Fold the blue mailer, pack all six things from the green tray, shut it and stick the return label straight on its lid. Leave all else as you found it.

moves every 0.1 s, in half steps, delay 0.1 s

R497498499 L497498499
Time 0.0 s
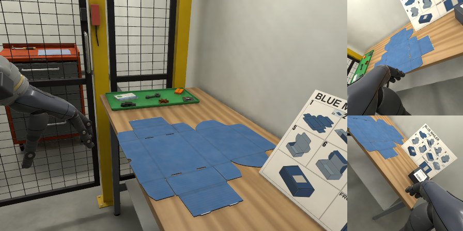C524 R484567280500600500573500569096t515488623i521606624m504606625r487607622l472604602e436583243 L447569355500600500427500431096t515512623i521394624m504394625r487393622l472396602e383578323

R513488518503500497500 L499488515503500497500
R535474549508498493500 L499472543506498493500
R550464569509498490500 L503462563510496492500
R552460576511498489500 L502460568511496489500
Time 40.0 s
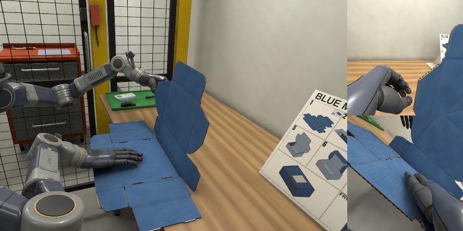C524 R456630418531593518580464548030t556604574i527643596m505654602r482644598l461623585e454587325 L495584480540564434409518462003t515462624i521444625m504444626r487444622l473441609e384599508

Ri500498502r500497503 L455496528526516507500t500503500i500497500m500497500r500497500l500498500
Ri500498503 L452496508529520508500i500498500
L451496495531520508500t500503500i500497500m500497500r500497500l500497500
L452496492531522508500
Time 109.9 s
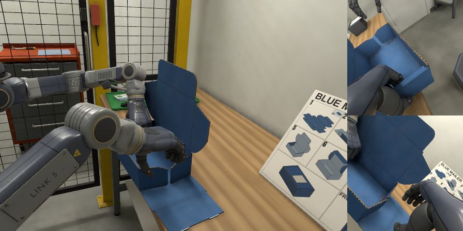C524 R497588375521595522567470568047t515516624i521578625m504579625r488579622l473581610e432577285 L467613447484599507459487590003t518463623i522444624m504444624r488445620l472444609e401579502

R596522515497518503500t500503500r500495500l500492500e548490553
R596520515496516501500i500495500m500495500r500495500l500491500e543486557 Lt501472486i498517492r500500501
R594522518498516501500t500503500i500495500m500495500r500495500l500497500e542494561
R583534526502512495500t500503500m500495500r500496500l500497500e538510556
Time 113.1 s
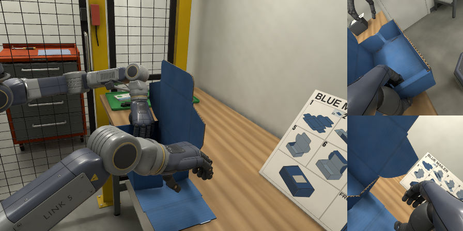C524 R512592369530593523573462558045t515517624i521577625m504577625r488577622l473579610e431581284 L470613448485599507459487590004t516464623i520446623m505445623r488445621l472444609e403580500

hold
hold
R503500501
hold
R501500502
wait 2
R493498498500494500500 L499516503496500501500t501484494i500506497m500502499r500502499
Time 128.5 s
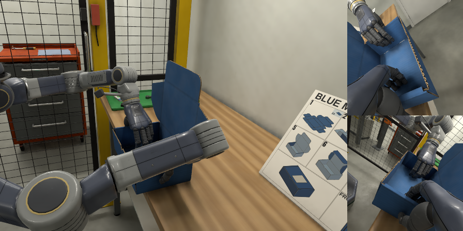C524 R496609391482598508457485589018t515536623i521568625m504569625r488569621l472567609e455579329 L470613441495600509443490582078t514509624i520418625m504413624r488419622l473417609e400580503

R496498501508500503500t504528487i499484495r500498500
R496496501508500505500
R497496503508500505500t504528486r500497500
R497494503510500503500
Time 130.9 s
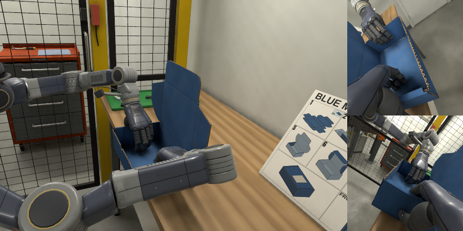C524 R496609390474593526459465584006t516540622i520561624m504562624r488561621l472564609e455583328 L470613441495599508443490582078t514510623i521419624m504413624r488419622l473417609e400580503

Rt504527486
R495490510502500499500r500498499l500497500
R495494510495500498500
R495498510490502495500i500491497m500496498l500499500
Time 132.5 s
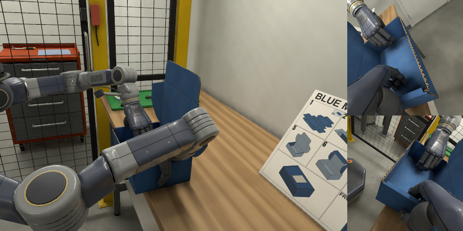C524 R495612390492599489458506590004t515541621i521559623m504560623r488560621l473563609e455576329 L470613441495599509443490582079t514510623i520419624m503413624r488419622l473417609e400580502

Ri499490497
R497520508496498500500
R497518508
hold
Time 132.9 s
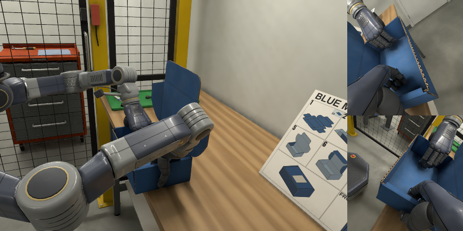C524 R495614390495598483458513590004t515540621i521559623m504560623r488560620l473562609e455575330 L470613441495599509443490582079t514510623i520419624m503413624r488419622l473417609e400580502

R497516508500500500500t503519492i499493498m500499500l500501500
R496510506505500502500t501507498i500497499r500499500
R498506505508500505500t500499500i500501500m500501500r500501500
R498504505t500498500i500502500m500502500r500503500l500502500
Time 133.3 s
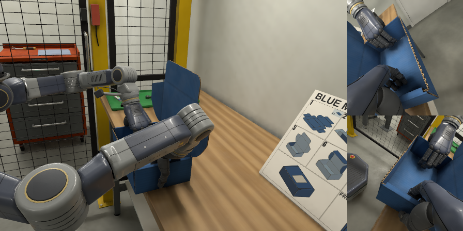C524 R495614390494599485458511590006t515539622i521559623m504560623r488560620l473563609e455575329 L470613441495599509443490582079t514510623i520419624m503413624r488419622l473417609e400580502

R498504505503500501500t500499499i500504500m500504500r500504500l500503500
Rm500501500
Ri501500500
Ri500497500
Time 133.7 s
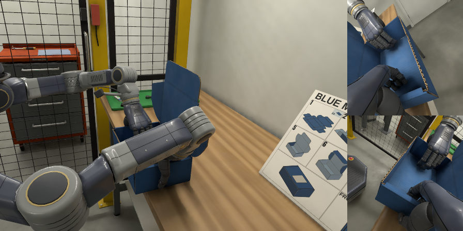C524 R495614391493599487458509590013t515535622i521562623m504563623r488564620l473566609e455576329 L470613441495599509443490582079t514510624i520418624m504413624r488419622l473417609e400580503

R498498501t500495500i500502501m500505501r500506500l500507500
R497488499507498497500t500490502i500507502m500507502r500507501l500508500
R497478499514498492500t500488502i500508502l500506500
R499476496518500491500t500487502i500511502m500509502r500508501l500507500
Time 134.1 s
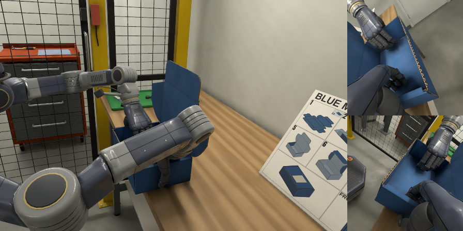C524 R495612391495599491457506590023t515528623i521565624m504567624r488569621l473573609e455577328 L470613441495599509443490582079t514509624i520418624m504413624r488419622l473417609e400580503

R499478496516500492500i500509501m500508501
R499486498509500495500e495496481
hold
R500500500
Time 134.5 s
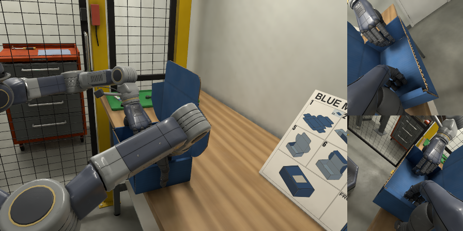C524 R494608391500600500457500590042t515518624i521575626m504576625r488576622l473578609e454577321 L470613441495599509443490582079t514509624i520418624m504413624r488419622l473417609e400580503

hold
R500498500 L493524505t501497501
R502484499502500499500 L492502507504506505500t501494502i501500501m500500501
R502468499503500501500 L493476511501510502500t501492502i501502501m500501501e502488499
R499458498503500501500 L495452510496510500500e499476503
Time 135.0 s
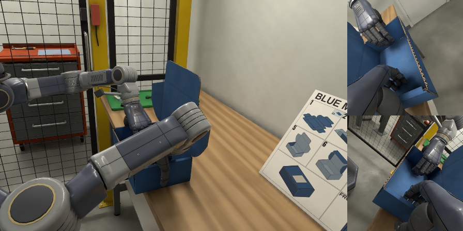C524 R495607391500600500457500590043t515518624i521576626m504576625r488576622l473578609e454576321 L470613441494599509445489583078t515507624i521417625m503411625r488419622l473417609e400580503

R495456498 L495436510492510497500t500494501i500504500m501503500r500499500l500499500
R497458497503500501500 L495436510492512495500t500494501i500504500m501504500
R500458500 L498438511492512495500t500499499i500503500m500507500r500503500l500503500
R500460500503500501500e499474509 L500442511492510495500t500496498i500502500m500505500r500505500l500504500
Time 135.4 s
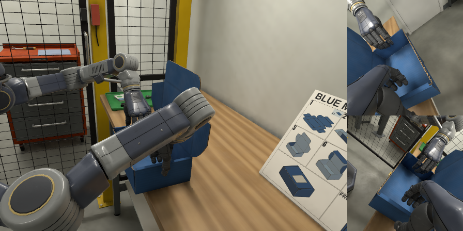C524 R495598391499600502458498590043t515518624i521576626m504576625r488576622l473578609e454572323 L469601443497600504451495587066t515499626i521422625m504415625r488419622l473416609e399576503

R497464499 L499446509492510495500t500497498m500505500l500504500
R499478496 L498466505t500493499m500505500
L496488501497502499500t500489500
Lt500495500i500503500m500501500
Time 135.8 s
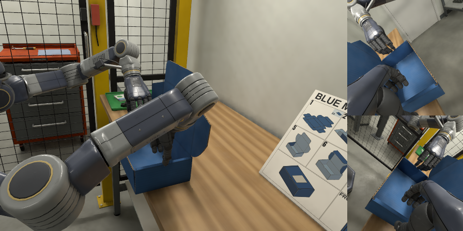C524 R495591390499600503458496590043t515518624i521576626m504576625r488576622l473578609e454568324 L469591445501600498457502590057t515494624i521423625m504422625r488423622l473421609e399573503

R497500499 Lt500486499i500508499m500504499
Lt500497500i499500500m500500501
Lt500493500i500501500m500502500
R496498500 L497500497t499500500i500495500m500498500
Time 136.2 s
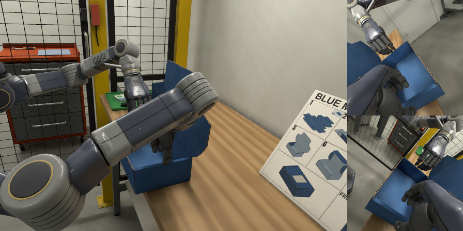C524 R495591390498600503457496590043t515518624i521576626m504576625r488576622l473578609e454568324 L469590445501600498458503590040t515482624i521429625m504425625r488423622l473421609e399574503

R495498498 L495500498m500499500
hold
Lt500501500
hold
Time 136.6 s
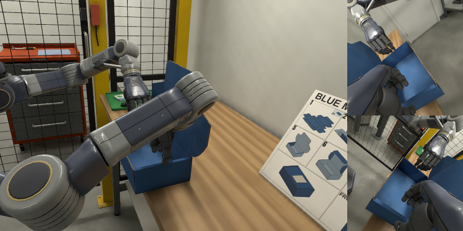C524 R495590390498600503458496590043t515518624i521576626m504576625r488576622l473578609e454568324 L469590445501600498457503590043t515482624i521424625m504424625r488423622l473421609e399574503

hold
R501504491t500504500i500498500m500499500r500497500l500497500 L495502508t500499500r500504500l500504500
R506506483503500501500t501512498i500494499m500497499r500494500l500494500 L493504520497500499500t501492499i500503500m500503499r500505500l500506500
R507506480t500506500i500494500m500495500l500496500 L490504525t500497500m500504500r500503500l500502500
R506506483503502501500t500503500i500495500m500495500r500496500l500496500 L491504522497502499500t500496500i500504500m500505500r500504500l500504500
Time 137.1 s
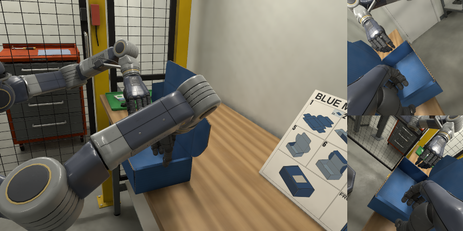C524 R496591388498600504458495590034t515524624i521572625m504574625r488572622l473574609e454568323 L468591448502600497457504590039t515479624i521425625m504425625r488427622l473425609e398575504

R504504488m500496500 L494504513t500498500i500504500m500504500l500503500
Rt500506499i500497499m500499499 Lt500497500i500504500m500504500
Rt501516496i500492498m500496499 Li500504500
Rt500502500i500498500m500499500 L497498499t501489498i500505499m500503499
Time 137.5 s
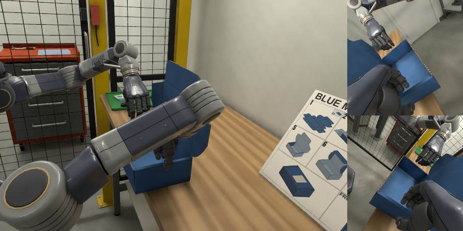C524 R497592386497600505458494591022t516530623i521566624m504570624r488569622l473572609e454569322 L468592450502600496458505591030t515476624i521430625m504431625r488430622l473428609e396577505

Rt500505499i500496500m500497500 Lt500499500i500501500m500501500
Rt499490502i500505501m500501501 Lt500493499i500503500m500503500
R497506499 L497506499t499505501i500499501m500499501
R497518499 L497518499e498510501
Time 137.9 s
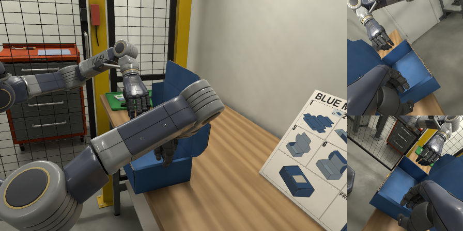C524 R497592386498600505458494591022t515530623i521566625m504568625r488569622l473572609e454569322 L467592450502600496458505591022t516470623i521433625m504433625r488430622l473428609e396576505

R499526498 L498528501e496514501
R499528498 L498530501i500499500e496518501
R497524497 L498524501e498512501
R499524496 L498524501
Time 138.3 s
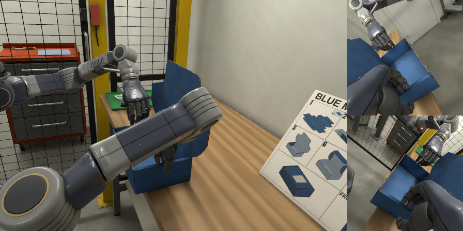C524 R497596386498600507458493591027t515525624i521568625m504567624r488569622l473572609e454571321 L467595450503600494458506591027t515475624i521433625m504432625r488430622l473428609e395579506

Li500498501
Rm501503503
Ri500502501
Li501497502m500498501
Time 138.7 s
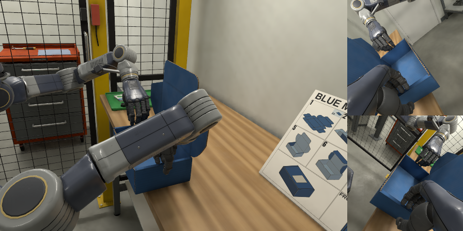C524 R497596387498600507458493591027t515525624i521567625m504567623r488569622l473572609e454572321 L467595450504600494458507591027t515475624i521433624m504432625r488430622l473428609e395579506

R500520496m501504504
Ri500503501 Li501496502
Rm501505504
Ri500503501m500505504
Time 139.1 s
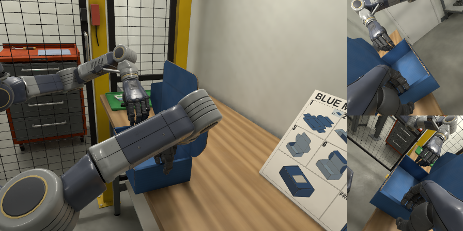C524 R497596387498600508458492591027t515525624i521568625m504567624r488569622l473572609e454572321 L467595450503600494458507590028t515475624i521432625m504431625r488430622l473428609e395579506

Rm500505505 Li501496501
R500512496m500506505 L498514501
R500498494i500499500 L498498501
R499486498m500508504 L501486497i501496501m499499501
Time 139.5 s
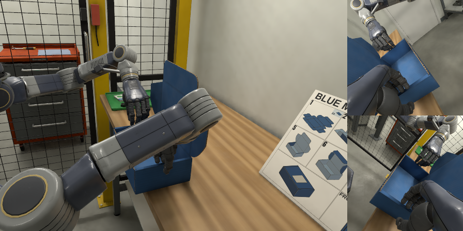C524 R497595386498600507458493591029t515525624i521570626m504567625r488569622l473572609e454572321 L467595450503600494458506591029t515475624i521431625m504431625r488430622l473428609e395579506

R496478506496500500500 L503476492
R491478516495500498500t500498501i500501500m500504500r500502500l499502500 L505474485505500502500t500503501i500499500m500498500r500498500l500498500
R487486526492500495500t500498500m500498497 L510486477510500503500t500502500i499501499m501499499
R490510525492500497500m500497497 L513510478508500503500t500502500
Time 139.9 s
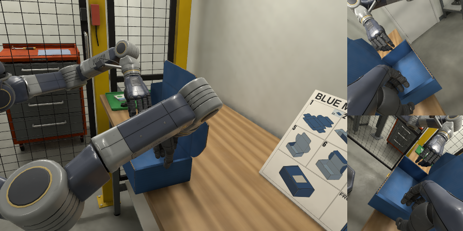C524 R497592388499600503458496591033t515524625i521570626m504575628r488570622l473573609e454569323 L469591448501600498458503591033t515476625i522428626m504429626r488430622l473427609e397576504

R496538512m500497498e501512502 L508538488e507510495
R497556503 L501556497
R497558499499500498500 L497560499
R497544499 L497544499
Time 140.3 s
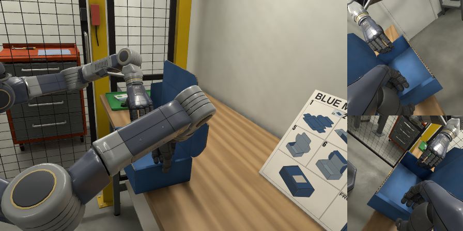C524 R496600391500600500458500591033t515523624i521571626m504571626r488571622l472574609e454571323 L471600446499600500458500591033t515477624i521429625m504429625r488428622l473426609e399577503

R497522499 L497520499
hold
hold
Rt500504500i500493499m500494499r500495500l500495500 Lt500495500i500505500m500505500r500505500l500504500
L498500501
